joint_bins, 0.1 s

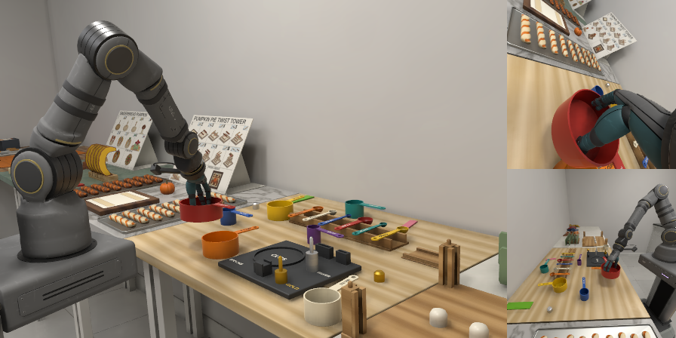R joints 69 30 63 129 -23 6 -19, 461 -4 100, 2 1 -100, 91 40 2, 79, tips 12 -2 105, 18 89 104, 4 90 105. Torso joints 593. Base. Camera -470 -929 444, 77 61 -19, 61 -79 -6

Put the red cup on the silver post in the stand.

143 136 131 123 124 135 118 255 128 128 128 128 128 128 128 128 128 128 128 128 128
